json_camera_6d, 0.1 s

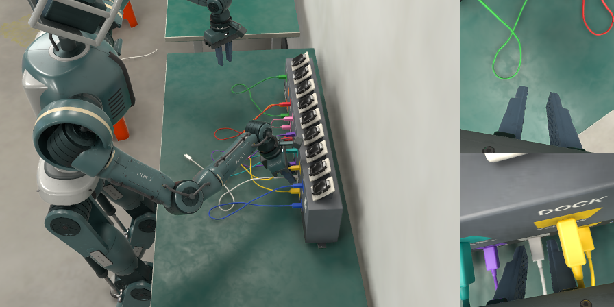R 180 64 1847, 49 59 64, 3 72 -69, 24. L -18 -308 2030, 8 74 67, -80 45 -40, 24. Base. Camera 1427, -2 -69 -72
{"right": {"position": [0.180, 0.064, 1.847], "rotation": [0.872, -0.360, -0.331, 0.034, 0.720, -0.693], "gripper": 0.024}, "left": {"position": [-0.018, -0.308, 2.030], "rotation": [0.599, 0.504, -0.622, -0.797, 0.452, -0.401], "gripper": 0.024}, "base": [0.000, 0.000, 0.000]}

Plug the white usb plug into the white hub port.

{"right": {"position": [0.175, 0.057, 1.838], "rotation": [0.872, -0.360, -0.331, 0.035, 0.720, -0.693], "gripper": 0.024}, "left": {"position": [-0.018, -0.308, 2.031], "rotation": [0.599, 0.504, -0.622, -0.797, 0.452, -0.401], "gripper": 0.024}, "base": [0.000, 0.000, 0.000]}
